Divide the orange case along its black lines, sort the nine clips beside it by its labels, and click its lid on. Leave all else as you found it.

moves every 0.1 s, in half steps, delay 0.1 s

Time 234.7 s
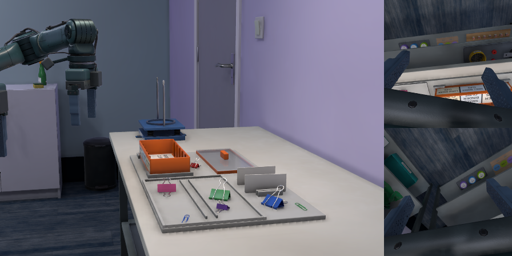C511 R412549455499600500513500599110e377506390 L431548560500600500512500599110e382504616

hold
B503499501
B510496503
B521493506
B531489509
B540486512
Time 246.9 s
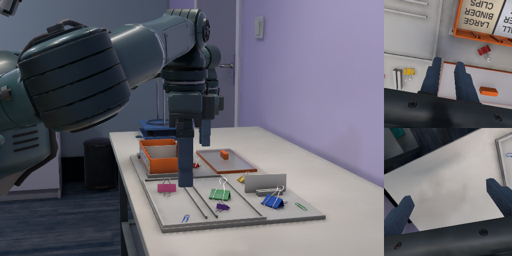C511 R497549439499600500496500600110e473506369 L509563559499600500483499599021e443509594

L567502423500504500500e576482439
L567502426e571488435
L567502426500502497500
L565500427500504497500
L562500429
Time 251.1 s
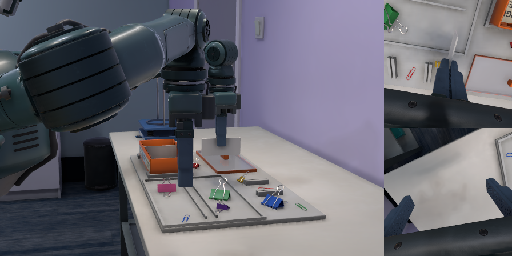C511 R497549439499600500496500600110e473506369 L512561549500600501482500598001e448506590

L423502567500496503500
L424502569498496501500
L424500569500496500500
L423500567501496502500
L428502563
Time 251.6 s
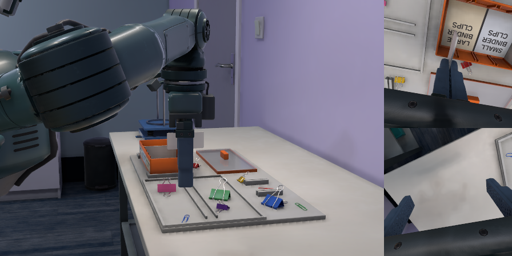C511 R497549439499600500496500600110e473506369 L490561568500600500479500598001e424516602

L445508550501498502500
L462512533
L482508516
hold
L500500500
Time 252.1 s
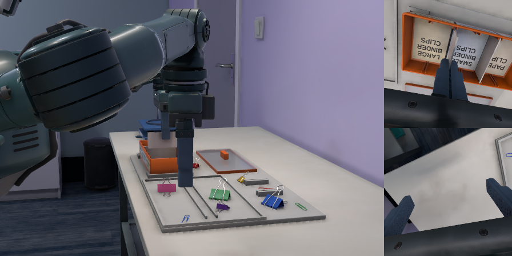C511 R497549439499600500496500600110e473506369 L481562576499600501478499597001e413522604

hold
L500502500
L500508500
L498514501500498500500
L498518501
L500520500
L500520500
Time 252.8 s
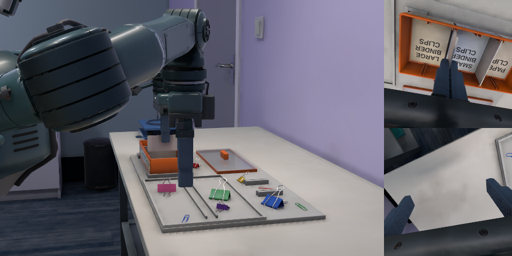C511 R497549439499600500496500600110e473506369 L481566577499600501477499597001e413523604

L500520500
L500516500
hold
hold
hold
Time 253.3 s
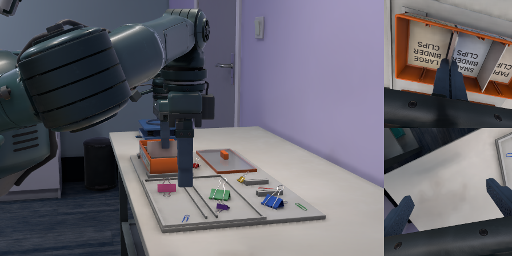C511 R497549439499600500496500600110e473506369 L481569576500600501477499597001e412523605

L501516502
L501528502
L500536500
L500538500
L500536503
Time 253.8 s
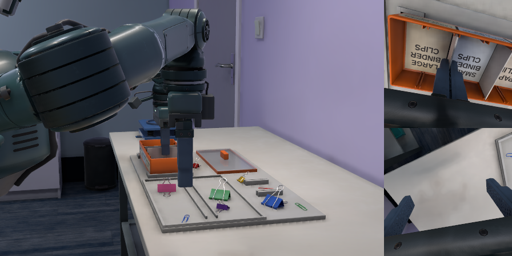C511 R497549439499600500496500600110e473506369 L481574576500600501477499597001e412524605

L498532501
L500526500
hold
hold
L498514501498500501515
L498504501
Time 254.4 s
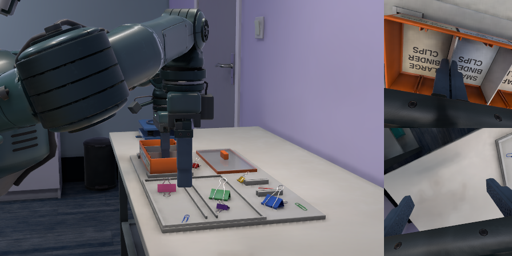C511 R497550439500600500496500600110e473506369 L481576576500600501477499597001e412525605

L500500500
hold
L500496500
hold
hold
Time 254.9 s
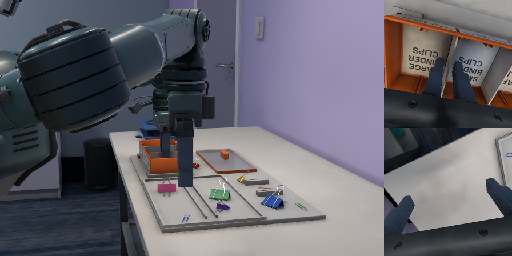C511 R497549439499600500496500600110e473506369 L481576576499600500477499597015e412525605

L500500500
L500498500
L500478500
L502458499
L511448494
L520450490500498500509
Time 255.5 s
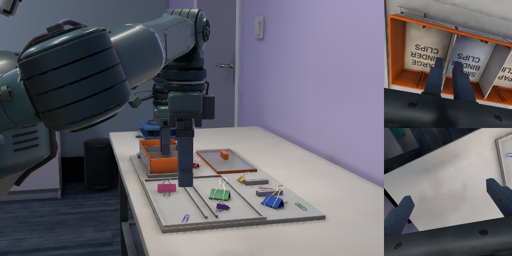C511 R497549439499600500496500600110e473506369 L481571576499600500477499597015e412524605

L536466481e540470493
L552484469500498500500e554462490
L570498461500496500500e573456481
L582508452500496500500
L585510450
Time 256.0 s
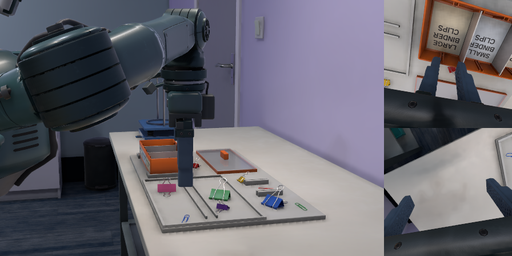C511 R497549439499600500496500600110e473506369 L495564568499600500474499597024e431513600

L588510450500498497500
L588510450500496497500
L586508451500496500500e584482445
L586508451500496500500e579484439
L582510452
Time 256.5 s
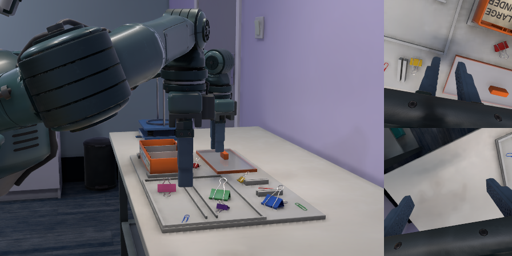C511 R497549439499600500496500600110e473506369 L519566554499600500471499596024e455507586

L566508461500498497500
L545504474
L522502489
hold
L500500500
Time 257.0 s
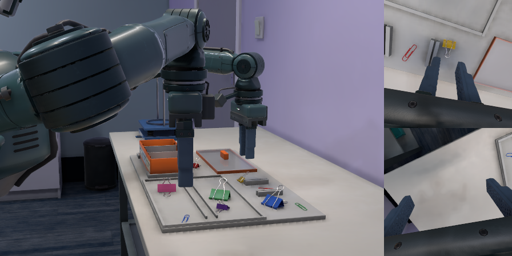C511 R497549439499600500496500600110e473506369 L532568546500600501470499595024e464508577

hold
L500502500
L501516502500498500500
L501534502
L501540502
L501538502
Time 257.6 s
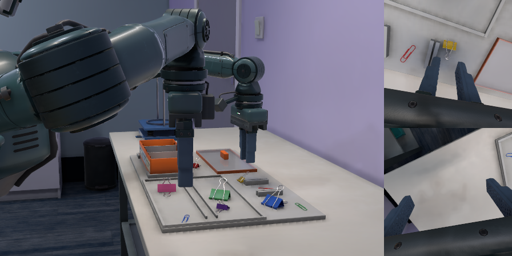C511 R497549439499600500496500600110e473506369 L533573546500600501469499595024e464511577

L500532500
L500526500e502502499
L500514500e502500499
Le502500499
hold
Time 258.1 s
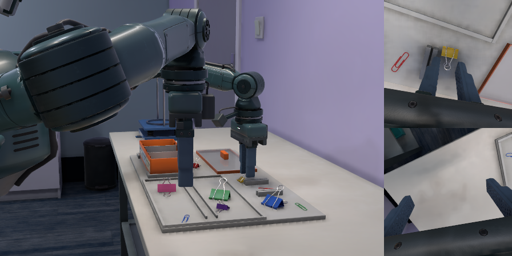C511 R497549439499600500496500600110e473506369 L533579546500600501469499595024e465512577

L500500500500498500495
hold
L500500500500500500495
L500500500500500500495
L500500500500500500495
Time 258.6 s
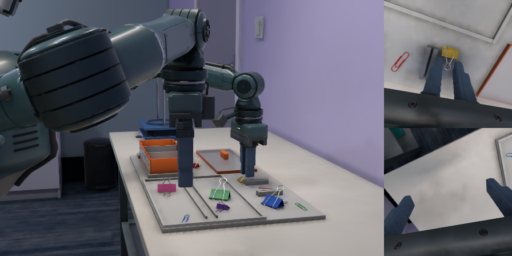C511 R497549439499600500496500600110e473506369 L533579546500600501469499595014e465512577

L500500500500500500495
L500500500500500500497
L500500500500500500497
hold
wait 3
L500478500
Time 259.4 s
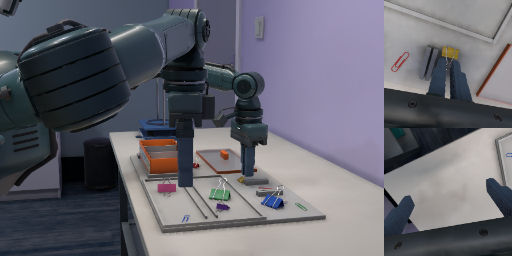C511 R497549439499600500496500600110e473506369 L533579546500600501469499595008e465512577

L500452500
L497430502500502500500
L489422506
L475434516498502501500
L459454525e461478531
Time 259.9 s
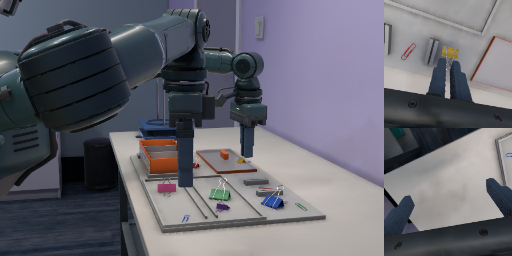C511 R497549439499600500496500600110e473506369 L532566547500600501469499595008e463507578

L439476538500504500500e443488547
L421490548e428500558
L413498554500504500500
L413498554
L412498555500504503500
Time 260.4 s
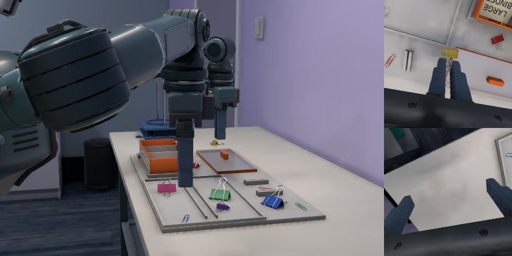C511 R497549439499600500496500600110e473506369 L511559560501600500473500596008e441507595

L412500555500504503500
L413500554
L413500554500502500500
L418502551501504502500
L427506546500504503500
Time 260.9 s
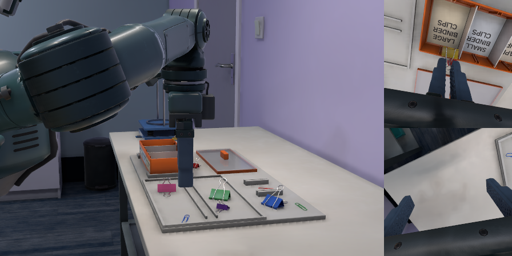C511 R497549439499600500496500600110e473506369 L487558575501600500475500597008e416520604

L445522536
L462538523
L481550511
L494558505
L498554501
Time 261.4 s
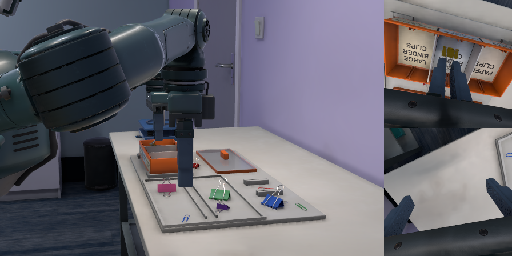C511 R497549439499600500496500600110e473506369 L476568582500600500477500597008e405527605

L498544501
L500536500
L500528500502500499504
L500516500
hold
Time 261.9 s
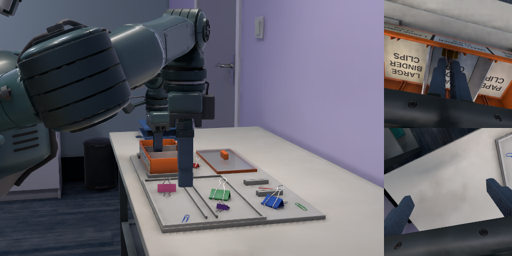C511 R497549439499600500496500600110e473506369 L476578582500600501477499597012e404528605

hold
hold
hold
L500476500
L502452499
L506440495498504501500
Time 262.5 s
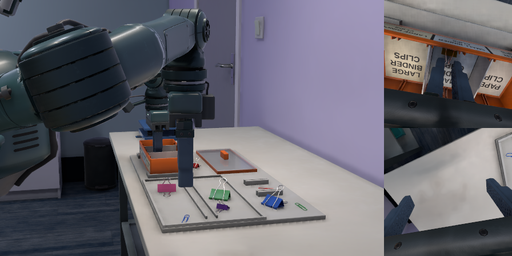C511 R497549439499600500496500600110e473506369 L476573582500600501477499597012e405528605

L514438489498508501510
L531454477500508500500
L547476466500510500500
L564494452500512500500e572452489
L578504440500514500500
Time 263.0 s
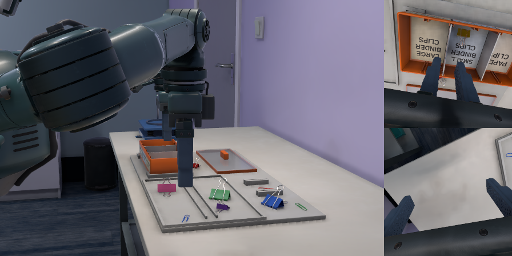C511 R497549439499600500496500600110e473506369 L486563574499600500486500599022e418519604

L582504437502514499500
L582508437500514500500
L585506437499516498500
L584506435499516498500e589470452
L584508435502516499500e586472444
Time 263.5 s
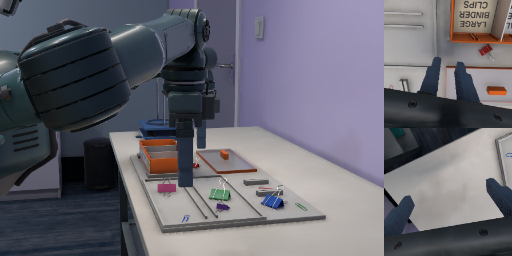C511 R497549439499600500496500600110e473506369 L509565556499600500500500600022e444508593

L584508438502514499500
L585506437499514498500
L584506435499516498500
L582508437500516500500
L580506441500514500500
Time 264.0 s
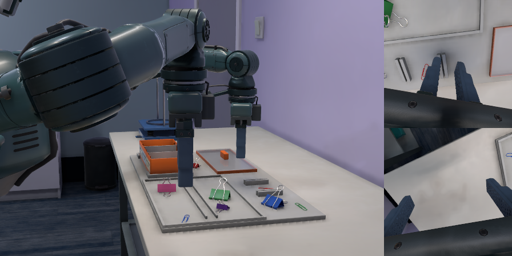C511 R497549439499600500496500600110e473506369 L532567539499600500515500599022e467507574

L566506451500512497500
L545504467500508497500e532504449
L523502483
hold
hold
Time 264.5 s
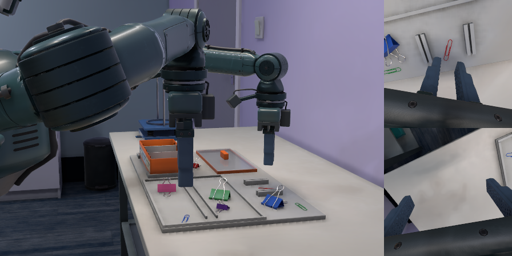C511 R497549439499600500496500600110e473506369 L543568530499600500521500598022e475509561

hold
hold
hold
L500498503
hold
hold
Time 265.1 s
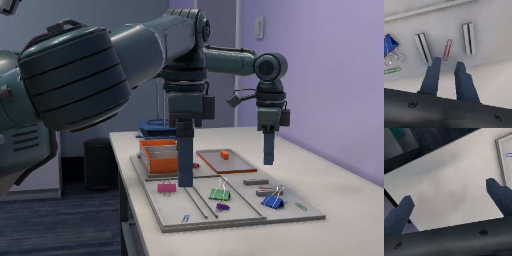C511 R497549439499600500496500600110e473506369 L543568531500600500521500598022e475508562

hold
L507518500501502502497
L513538498501502504500
L515550494501500504500
L515548494501500504500
L510538497
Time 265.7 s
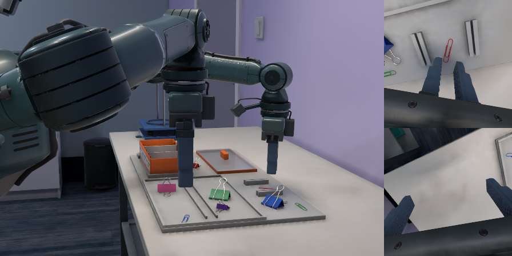C511 R497549439499600500496500600110e473506369 L546576530497600501521500598019e478515557

L504528499501500502500
L502524499
L500520500
L500512500
hold
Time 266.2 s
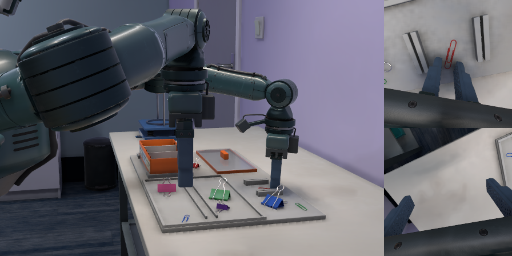C511 R497549439499600500496500600110e473506369 L547583529495600501521500598019e479518555

hold
L500504500
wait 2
L500504500500500500496
hold
L500504503500500500496
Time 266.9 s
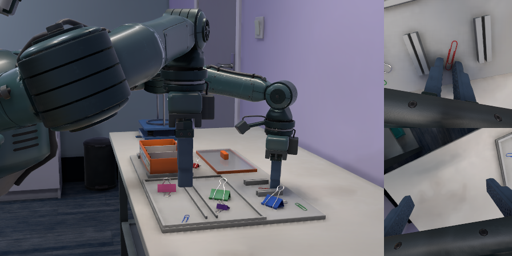C511 R497549439499600500496500600110e473506369 L546583529496600501522500598015e479518555

hold
L501504504501500502497
hold
L501504502500500500497
hold
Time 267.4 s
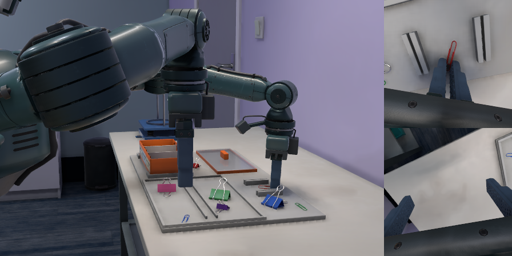C511 R497549439499600500496500600110e473506369 L547583529496600501522500598002e479518555

L498504501502500499497
hold
L500504503501500502500
hold
hold
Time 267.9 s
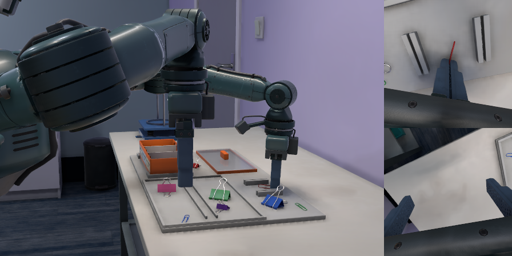C511 R497549439499600500496500600110e473506369 L547583529496600501522500598001e479518555

L500504500
hold
L500492500
L500470500e496478498
L498442501500502500500
L495420504500508500500
L487422512499512498500
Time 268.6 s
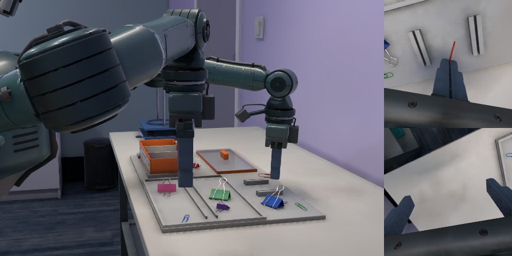C511 R497549439499600500496500600110e473506369 L546572530496600502525500597001e478512556

L476440525499512498500
L458464541500512500500
L443482557498514501500e453480574
L433492567498514501500e439482582
L428498571500514500500
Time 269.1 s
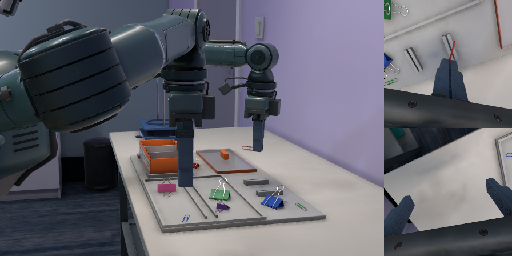C511 R497549439499600500496500600110e473506369 L534562543497600501537500593001e466505573

L426500572500516500500
L427500573498516501500
L427500573498516501500
L426500572500516500500
L426500572500516500500
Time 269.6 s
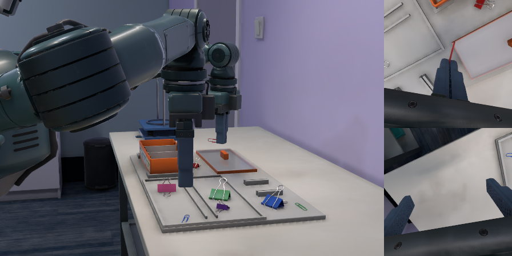C511 R497549439499600500496500600110e473506369 L513562563498600501551500586001e445509593

L426500572500516500500
L426500572500516500500
L427498573500516500500
L426500572498514501500
L426500572498514501500
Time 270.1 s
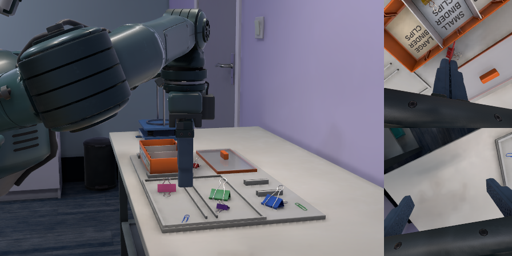C511 R497549439499600500496500600110e473506369 L495562582499600501562500578001e426516602

L428500571500516500500
L429502569500516500500
L440510560500512500500
L456522545500508500500
L471538529501506502500e469526495
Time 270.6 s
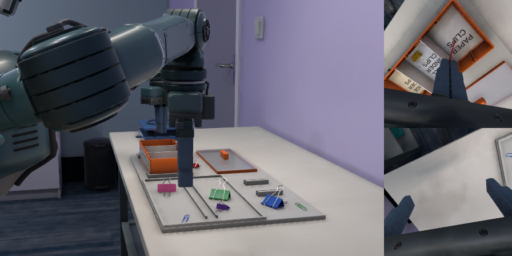C511 R497549439499600500496500600110e473506369 L475564601500600500572500569001e403528605

L486552515
L495556506
L498554501
L500544500
L500536500
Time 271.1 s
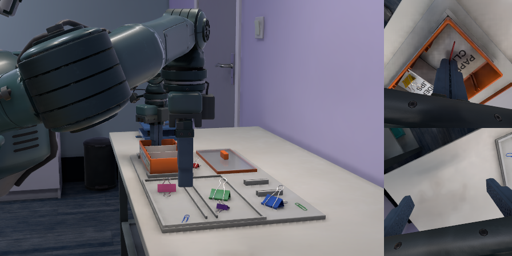C511 R497549439499600500496500600110e473506369 L474578603499600500573500568001e399531604

L500524500
hold
hold
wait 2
L500500500500500500513
hold
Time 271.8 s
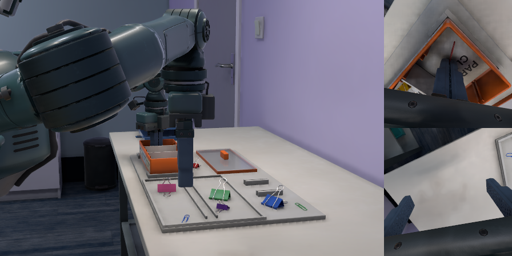C511 R497549439499600500496500600110e473506369 L474581603499600500573500568001e399531604

hold
hold
hold
hold
L500474500
L500448500
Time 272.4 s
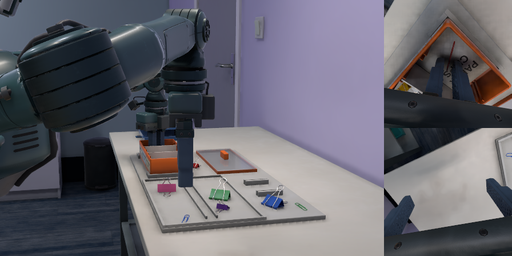C511 R497549439499600500496500600110e473506369 L473579603499600500573500568013e399531604

L501432494500504500500
L502428486500508500500
L506444468500512500500
L511468447500514500508
L516488421500518500500
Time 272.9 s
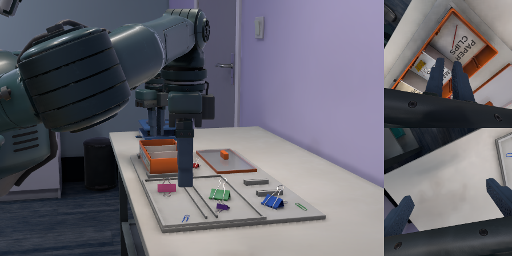C511 R497549439499600500496500600110e473506369 L475563596500600501579500562013e403528605

L520500403500520500500
L522504395498520501500
L520506393498522501500
Re499500498 L519506391499522498500e558462494
L521504390499522498500
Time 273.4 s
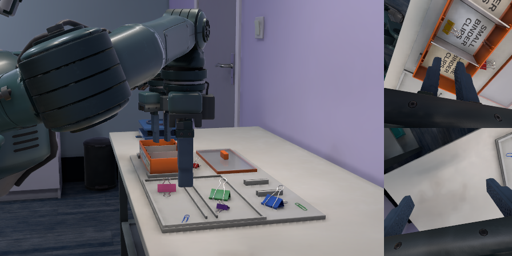C511 R497549439499600500496500600110e473506369 L480564570499600501589500546021e412523604

L520502393499522498500
L520506393498522501500
L523504393498522501500
L522504392498522501500e588454457
L522504392499522498500
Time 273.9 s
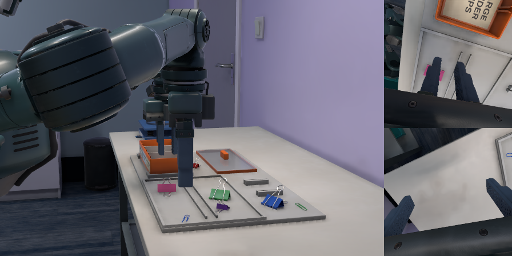C511 R497549439499600500496500600110e473506369 L486565537499600501597501524021e439508596

L523504393499522498500
L522504392497522500500
L522504392499522498500e581476425
L523504393499522498500e575478417
L523504393500522500500e571486411
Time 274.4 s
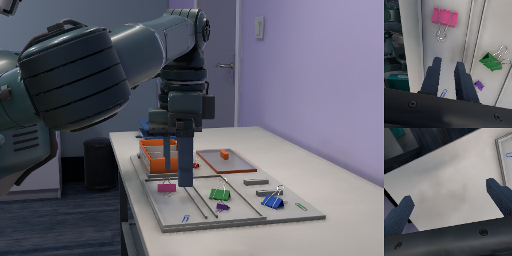C511 R497549439499600500496500600110e473506369 L491567507500600501600500503021e462501576

L522504392500522500500e564494408
L520504396499522498500e553498411
L517504418499518498500e537498428
L513502443497512500500
L507502472497506500500
